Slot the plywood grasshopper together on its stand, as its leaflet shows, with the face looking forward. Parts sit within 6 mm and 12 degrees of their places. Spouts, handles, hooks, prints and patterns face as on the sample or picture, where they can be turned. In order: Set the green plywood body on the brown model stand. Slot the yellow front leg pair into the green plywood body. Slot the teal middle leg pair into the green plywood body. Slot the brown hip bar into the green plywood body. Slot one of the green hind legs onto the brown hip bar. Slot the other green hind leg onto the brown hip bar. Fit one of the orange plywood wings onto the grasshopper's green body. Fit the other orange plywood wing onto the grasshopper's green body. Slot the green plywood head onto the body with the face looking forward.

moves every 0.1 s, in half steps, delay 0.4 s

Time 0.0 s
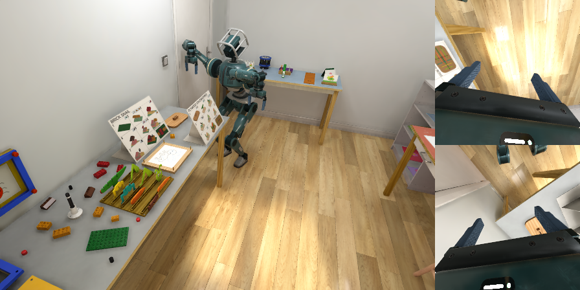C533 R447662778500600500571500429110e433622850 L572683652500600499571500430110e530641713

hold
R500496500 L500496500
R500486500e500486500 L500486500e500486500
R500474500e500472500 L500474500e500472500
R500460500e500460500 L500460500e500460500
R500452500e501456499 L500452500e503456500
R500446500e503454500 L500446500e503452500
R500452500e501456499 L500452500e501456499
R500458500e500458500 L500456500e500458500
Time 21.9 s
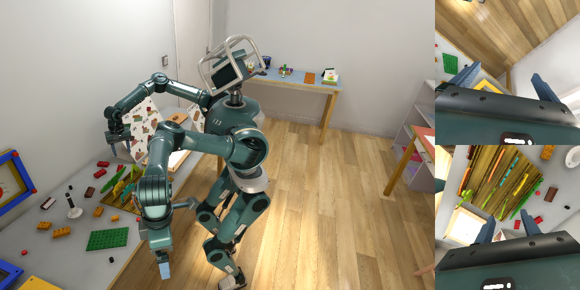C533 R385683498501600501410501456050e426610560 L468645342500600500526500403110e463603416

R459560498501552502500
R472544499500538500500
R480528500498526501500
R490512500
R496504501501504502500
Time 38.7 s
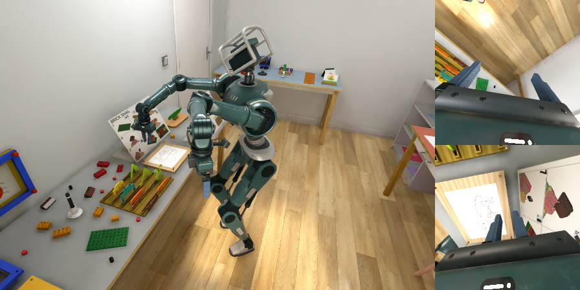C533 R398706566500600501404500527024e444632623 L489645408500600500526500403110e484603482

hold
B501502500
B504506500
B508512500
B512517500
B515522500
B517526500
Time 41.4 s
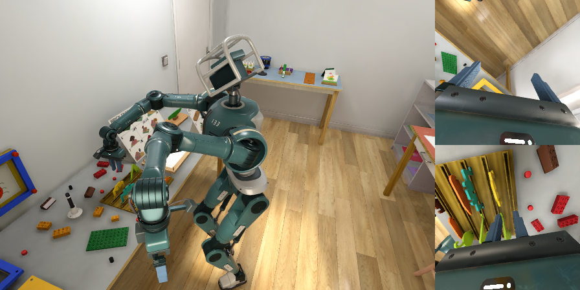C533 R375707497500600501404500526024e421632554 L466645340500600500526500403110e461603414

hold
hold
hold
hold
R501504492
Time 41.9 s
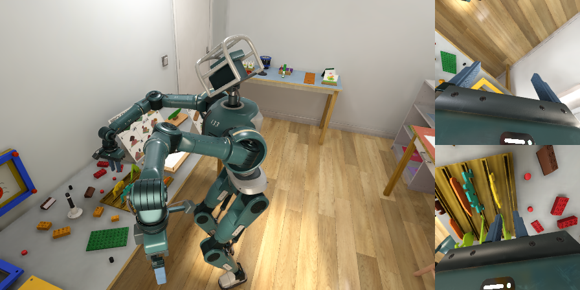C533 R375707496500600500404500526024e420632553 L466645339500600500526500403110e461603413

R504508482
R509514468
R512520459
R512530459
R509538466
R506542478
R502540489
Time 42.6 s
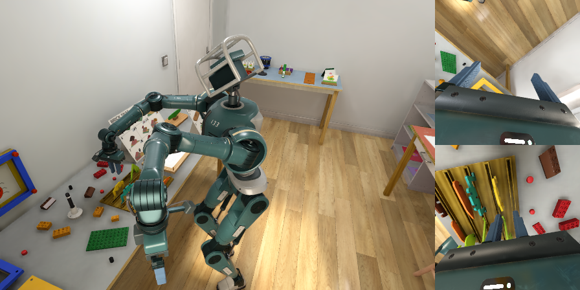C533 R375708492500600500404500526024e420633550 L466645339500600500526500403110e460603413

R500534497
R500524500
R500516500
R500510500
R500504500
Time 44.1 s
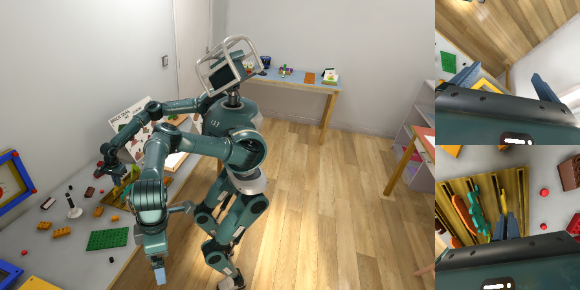C533 R378721485500600500404500526005e421641541 L466645339500600500526500403110e460603413

R500484500
R500468500
R500452503
R500434507500502500500
R502422516500506500500
R505422534500512500500
R508426554500520500500
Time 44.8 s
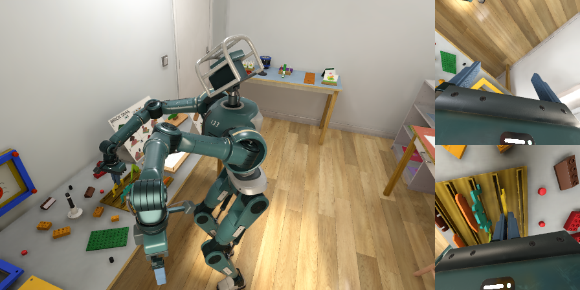C533 R378717485500600500404500526005e420639542 L466645339500600500526500403110e460603413

R512436579500528500500
R515448596500532500500
R518462607502536499500e526468601
R516470611502538499500e532470596
R517476612500540497500
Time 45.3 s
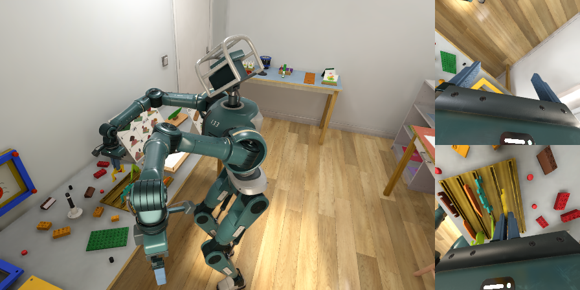C533 R379698494499600500407499537005e420628553 L466645339500600500526500403110e460603413

R516480615499540498500
R516482615500540500500
R516482615502540499500
R516480615502540499500
R518480617502540499500
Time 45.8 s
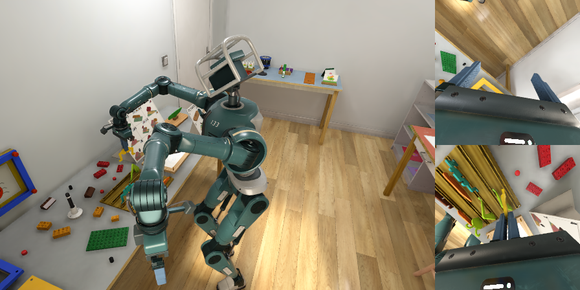C533 R383689522500600500425500566005e427620578 L466645339500600500526500403110e461603413

R518482617502540499500
R516482615500540500500e563508560
R516482615500540500500
R518480614502540499500
R518482614502540499500
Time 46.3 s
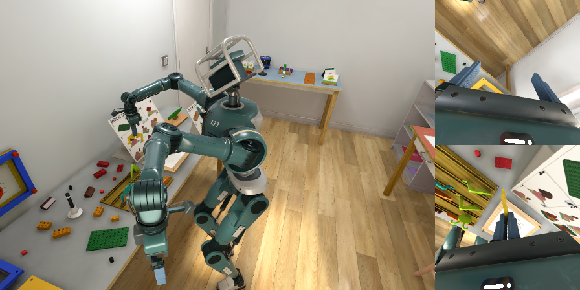C533 R387684552500600500453500588005e441621600 L466645339500600500526500403110e461603413

R516482615502540499500
R516482615502542499500
R516480615500540500500
R516480615501540502500
R518482614502540499500
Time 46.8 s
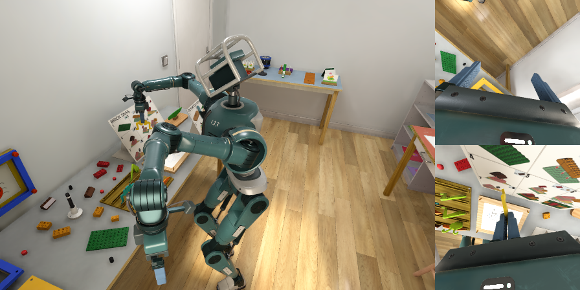C533 R392679582500600500488500599005e458625614 L466645339500600500526500403110e460603413

R514484602502536499500
R513486588502530499500
R508490564500522500500
R506494541500514500500
R502496519
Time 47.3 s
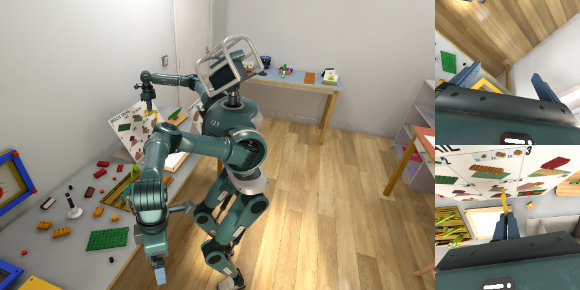C533 R396674612501600500524500597005e469631620 L466645339500600500526500403110e460603413

R501500504503502500500
R500500500
hold
hold
B498497500
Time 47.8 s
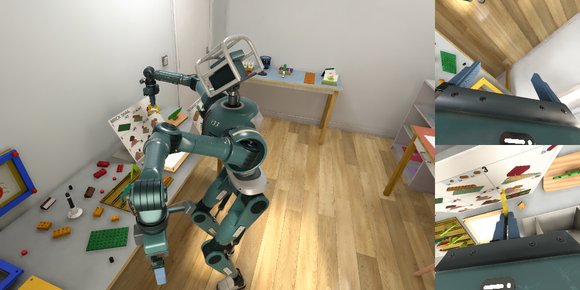C533 R398672624501600500538499593005e471631621 L466645339500600500526500403110e460603413

B495492500
B490485500
B487479501
B483474501
B481470501
B478467500
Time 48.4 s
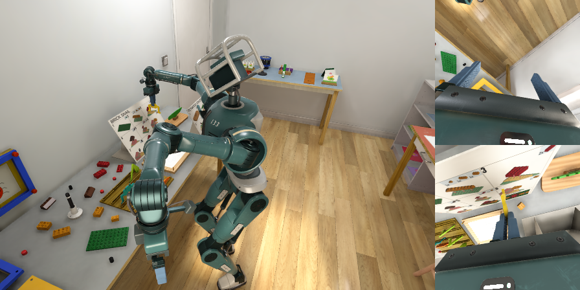C533 R398672625501600501538498592005e472632623 L466646340500600500526500403110e461603414

B477465501
B476463501
B476462501
B477463500
B478466500
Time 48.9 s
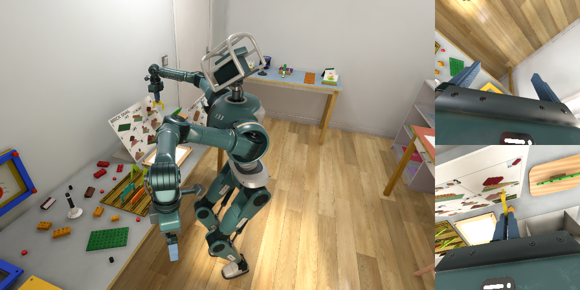C533 R403672641501600501538499593005e476632638 L472645356500600500526500404110e466603430

B479468501
B481472501
B485476501
B489482500
B492487500
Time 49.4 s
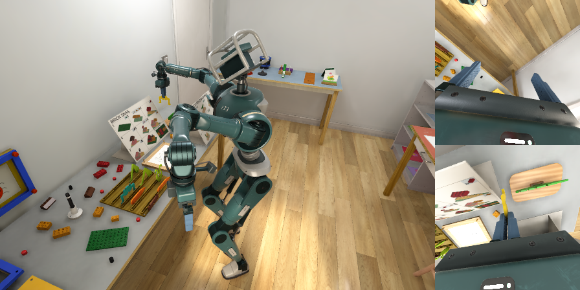C533 R409672662501600501538499593005e483632660 L479645378500600500526500404110e473603451

B495494500
hold
hold
hold
hold
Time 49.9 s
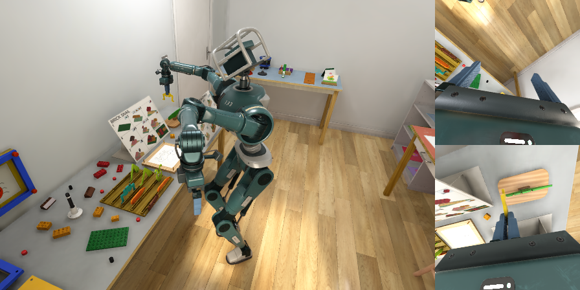C533 R413672675501600501538499593005e487632673 L483645390500600499527500404110e477603464

hold
hold
R500502500
R501510502
R502520503
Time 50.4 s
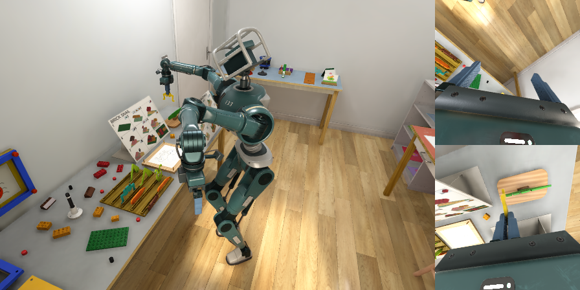C533 R413672675501600501537499593005e487632673 L484645391500600500527500404110e478603465

R503538508
R503554510
R504564512
R504568512
R504570512
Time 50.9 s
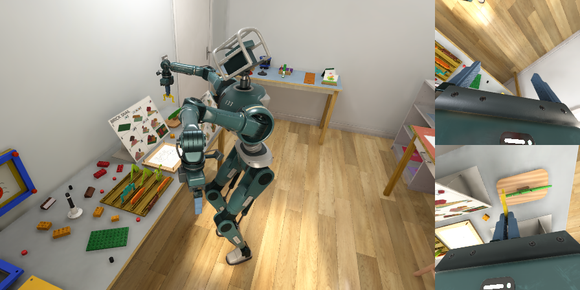C533 R414675676501600501537499593005e488632673 L484645391500600500527500404110e478603465

R504570512498502501500
R505568514
R506566511
R503556508
R502544506
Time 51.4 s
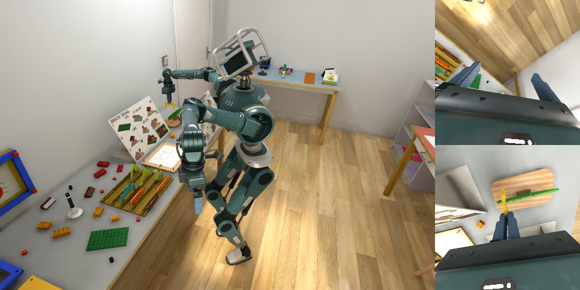C533 R415692679501600501537499593005e489634674 L484645391500600500527500404110e478603465

R500528503
R500516500
hold
hold
hold
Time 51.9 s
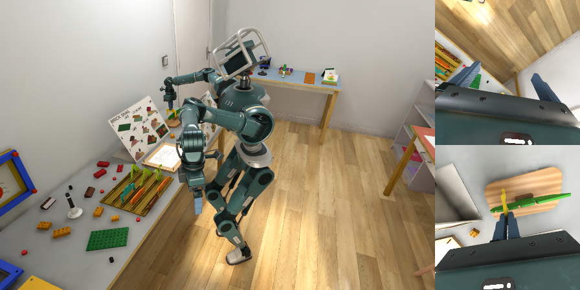C533 R416707681501600500538499592005e488634674 L484645391500600500527500404110e478603465

R500500500
R500502500
R499506498
R500510497
R500512497
R499512498
R499512498
R499512498
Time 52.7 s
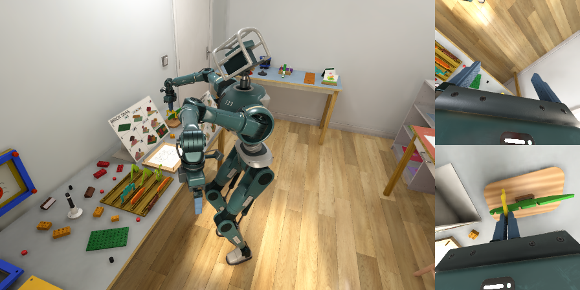C533 R415709681500600500538500592005e488634673 L484645391500600500527500404110e478603465

R500510500
R500506500
hold
hold
hold
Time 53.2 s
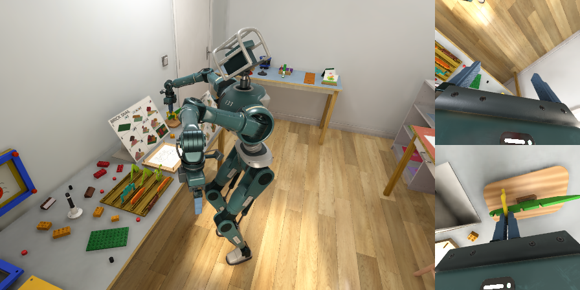C533 R415712680501600500538500592005e487634673 L484645391500600500527500404110e478603465

R500504500
R500506500502500499500
R501510502504500499500
R501512502504502499500
R501516502
R500516500502500499500
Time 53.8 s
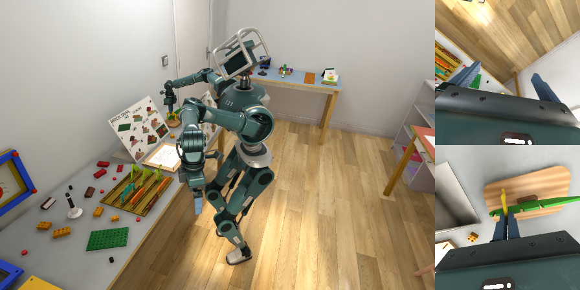C533 R415713680500600500538499592005e487634673 L484645391500600500527500404110e478603465

R500514500
R501510502
hold
hold
R501504502497500500500
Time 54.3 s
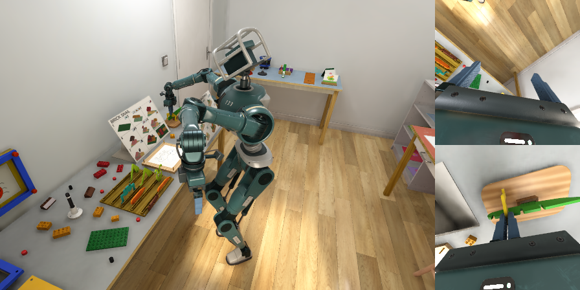C533 R415715680501600503539497592005e485635672 L484645391500600500527500404110e478603465

R502502503496500501500
R502498503496498501500
R502496503497498502510
hold
R500498500498500501500
hold
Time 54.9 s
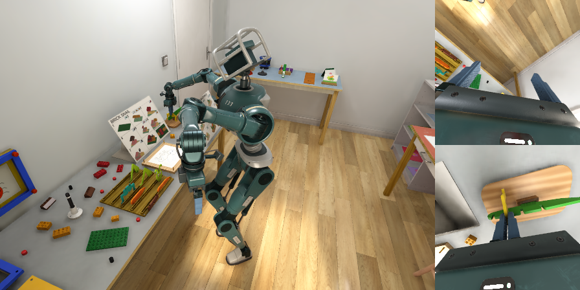C533 R415715681501600502538498592005e485635672 L484645391500600500527500404110e478603465

hold
R500496500
R500490500
R500484500
R500482500
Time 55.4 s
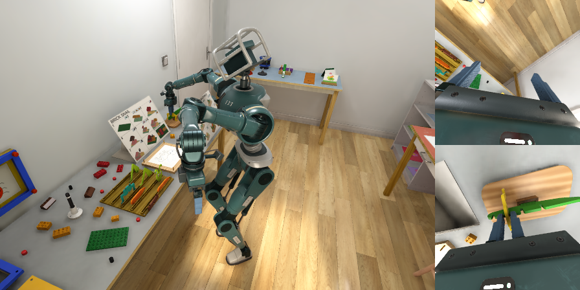C533 R416715681500600500538500593015e486635673 L484645391500600500527500404110e478603465

R500486497
R499490496
hold
hold
R500500500502500499485
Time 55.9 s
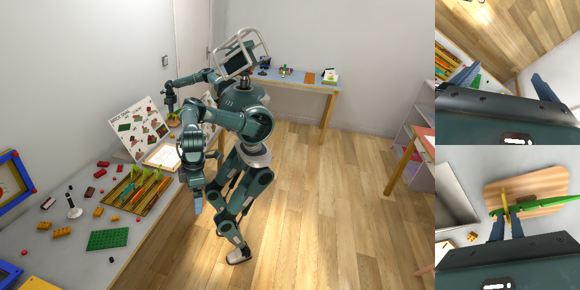C533 R416712681500600500538500593015e487635673 L484645391500600500527500404110e478603465

hold
hold
hold
hold
R500504500
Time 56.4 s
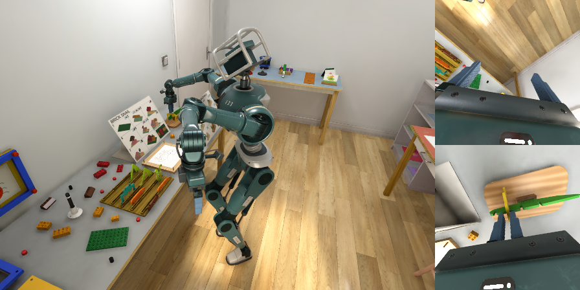C533 R416711680500600501538499593008e488635673 L484645391500600500527500404110e478603465

R500508500
R501512502
R501516502
R501518502
R501522502
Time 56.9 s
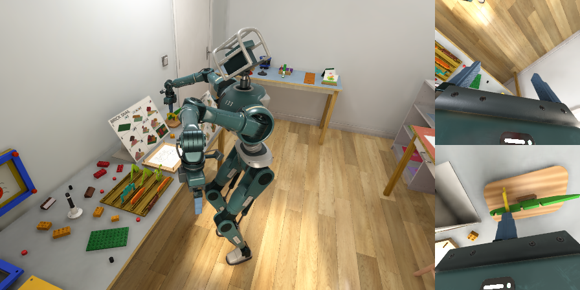C533 R416711680500600501538499593000e487634673 L484645391500600500527500404110e478603465

R501522502
R501522502
R501522502
R502526503
R504528505499500498500
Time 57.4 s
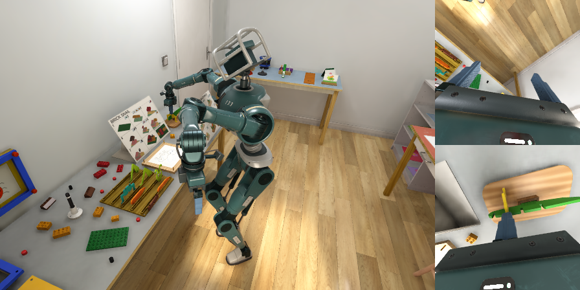C533 R415715680500600501538499593000e486635673 L484645391500600500527500404110e478603465

R504530505
R504532505
hold
hold
hold
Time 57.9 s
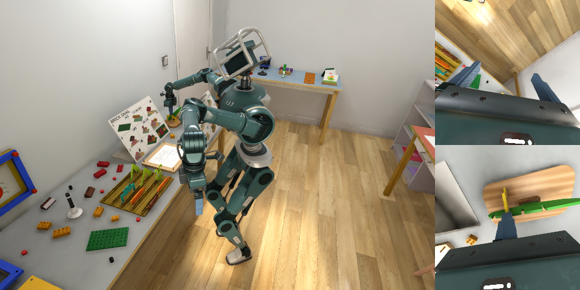C533 R415716680499600501538500593000e485635672 L484646390499600500527500404110e478603465

R506534505
R506538505
R506540505
R505542506
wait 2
R506544505
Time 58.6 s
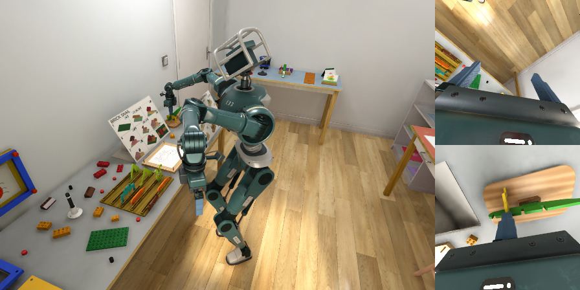C533 R415716680499600501538499592000e485635672 L484646390499600500527500404110e477603465

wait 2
R505538506
R506530505
R505510504
R506488501499498498524
R503456490499494498500
R499426471500490500500
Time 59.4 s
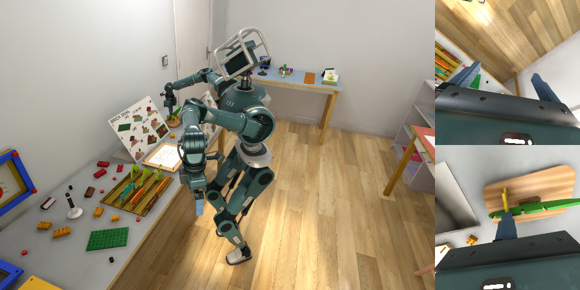C533 R415716680499600501538499592000e485635672 L484646390499600500527500404110e478603465

R497414452500486500500
R495416439500482500500
R494424428499478498500
R492436419499474498500
R491454407500470500500
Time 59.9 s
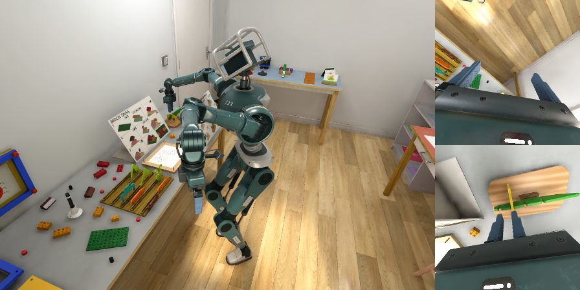C533 R415705676500600501534499594023e488635674 L484645391500600500527500404110e478603465

R490472398500468500500
R489490391500466500500
R491504387499466498500e456484480 Le500500500
R490512386499466498500
R488514387498464501500
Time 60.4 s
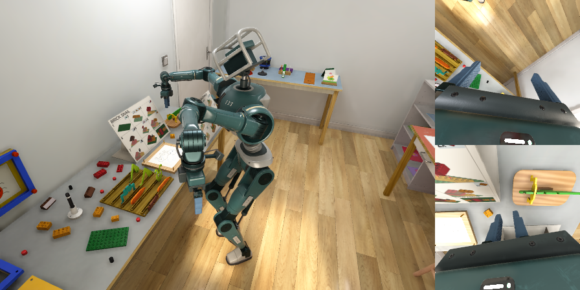C533 R413689655500600501511499599024e487633673 L484645391500600500527500404110e478603465

R490518386498464501500
R490518386500464500500
R490518386500464500500
R490520386500464500500e435486446
R490520386497466500500e434488437
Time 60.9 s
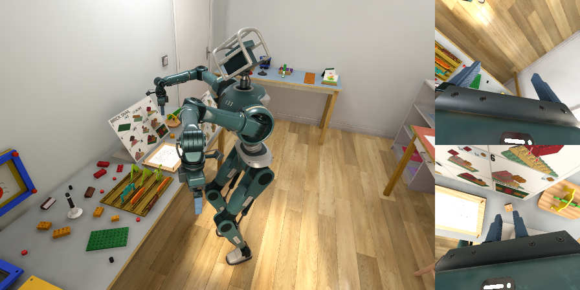C533 R411690626500600501480499598024e475629668 L484645391500600500527500404110e478603465

R488518387498466501500e437492432
R488518387500464500500e437500425
R488518387500464500500e442502421
R490518386498466501500e446500413
R491520387498466501500
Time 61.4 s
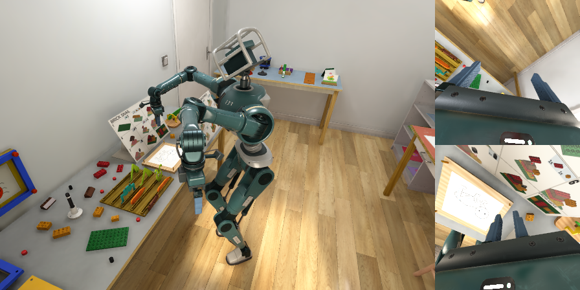C533 R408695596500600501450499587024e458627654 L484645391500600500527500404110e478603465

R488516387500464500500
R488516387500464500500
R491518387500464500500
R490518388498466501500
R491516400498470501500
